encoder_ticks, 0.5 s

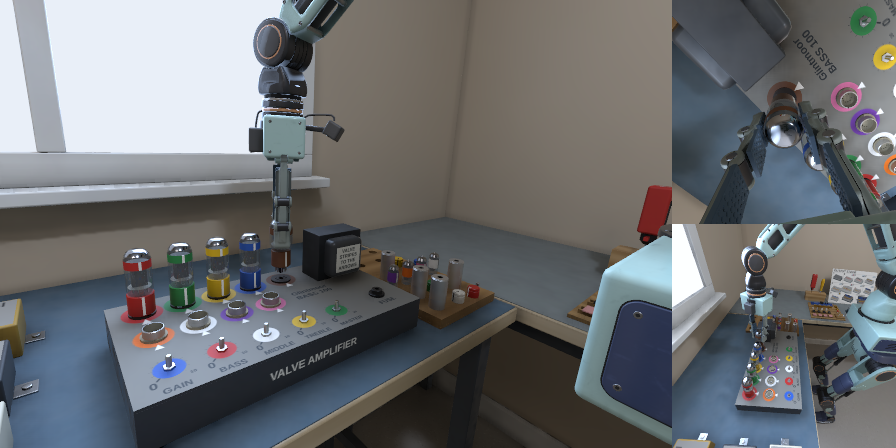R joints 1 40 17 96 -15 47 -43, 544 112 142, 0 1 -100, -91 41 1, 36. Torso joints 388. Base. Camera 51 382 297, 76 -60 -24, -61 -79 5
2057,2502,2247,3137,1882,2578,1562,36,388,0,0,2048

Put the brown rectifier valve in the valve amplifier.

2043,2517,2229,3142,1888,2555,1609,24,388,0,0,2048
